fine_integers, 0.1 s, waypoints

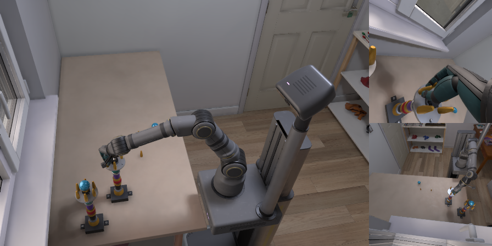R 571 -130 283, 1 -1 -100, 50 -86 1, 3, tips 13 28 104, 13 50 106, 6 38 53. Base. Camera 498 839 1453, -18 -69 -70, -98 20 5
57116,-12999,28265,30261,8186,62,337,1277,2790,10426,1332,5017,10599,574,3755,5258,0,0,0

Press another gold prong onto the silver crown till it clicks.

57090,-12999,28205,30329,8056,46,343,1299,2827,10397,1330,4951,10568,570,3756,5246,0,55,-1
